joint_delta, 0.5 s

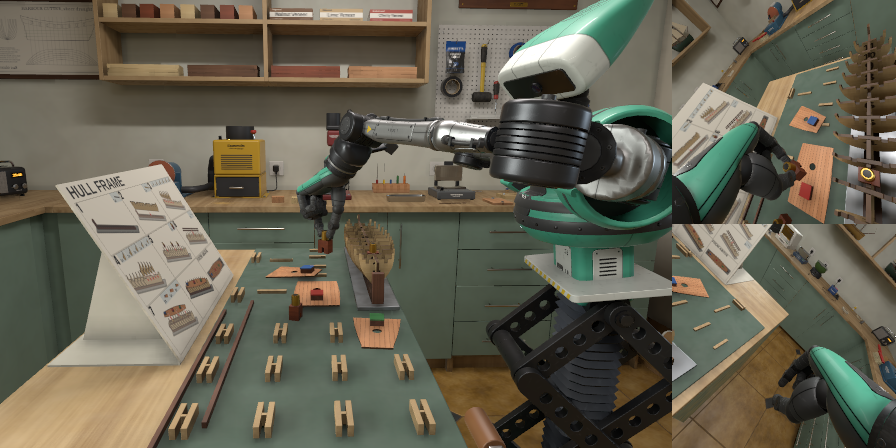R joints 85 77 -61 87 91 -70 -8, 547 -439 173, 0 0 -100, 96 29 -1, 4, tips 15 33 124, 16 61 125, 6 44 74, -10 40 66, -21 39 60. L joints 109 50 -94 106 86 -57 20, 532 90 146, 1 1 -100, -76 64 -1, 4, tips 15 -33 124, 16 -58 125, 7 -45 63, -10 -42 56, -22 -41 51. Torso joints 245. Base. Camera 442 970 335, 8 -98 -19, -100 -8 1

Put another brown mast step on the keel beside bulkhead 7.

R499501500500500502500499t500500500i500500500m500500500r500500499l500500500 L565292491543356344986497t501490497i502510497m500500500r500498499l501501501 T501 B500500500
